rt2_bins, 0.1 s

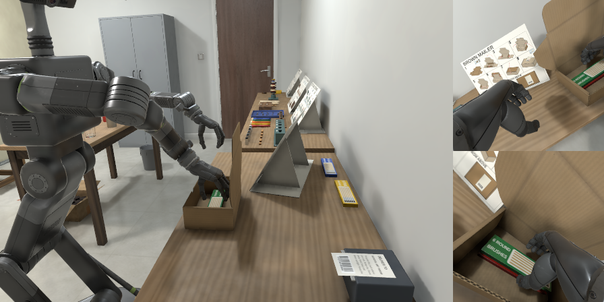R 490 45 54, 9 0 -100, 100 0 9, 62, tips 14 8 124, 21 85 125, 4 85 125, -12 86 122, -28 88 110. L 436 317 152, 8 -19 -98, -99 12 -10, 46, tips 15 -16 125, 21 -77 126, 4 -77 125, -13 -78 122, -27 -80 109. Base. Camera 664 -912 535, -13 94 -31, 99 12 -4

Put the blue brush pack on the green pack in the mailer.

0 128 127 142 128 128 128 112 128 132 128 128 124 128 128 125 128 128 125 128 128 125 128 128 128 128 128 128 128 132 128 128 128 128 128 128 128 128 128 128 128 128 128 128 128 128 128 128
